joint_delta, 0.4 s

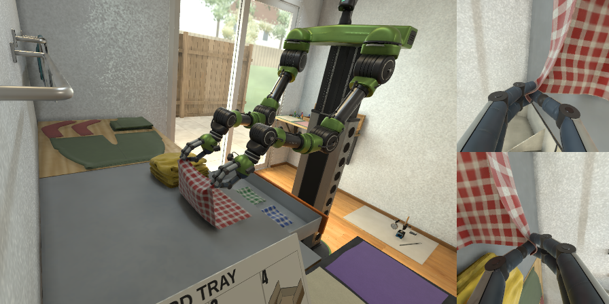R joints -16 33 68 -7 -76 16, 816 -62 998, 91 0 -41, 41 0 91, 0, tips 0 -4 145, 12 3 148, -12 2 147. L joints -5 29 74 -2 -77 5, 816 169 995, 91 0 -41, -41 0 -91, 0, tips 0 2 144, 12 -3 147, -12 -5 147. Torso joints 678. Base. Camera 1238 724 1382, -59 -72 -36, -80 59 12

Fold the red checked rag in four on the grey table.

R508565371515523496500t500532477i500472483m500475485 L506561382510514491500t500470479i500526484m500526484
